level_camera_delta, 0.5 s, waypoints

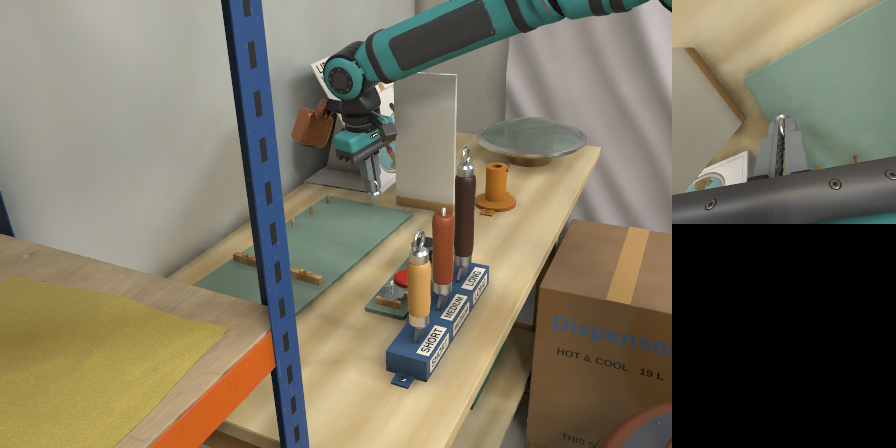R 40 473 1134, 11 99 10, -72 15 -67, 4. Camera 545, -3 44 90, 100 6 0

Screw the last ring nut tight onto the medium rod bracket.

R521449398494427498496
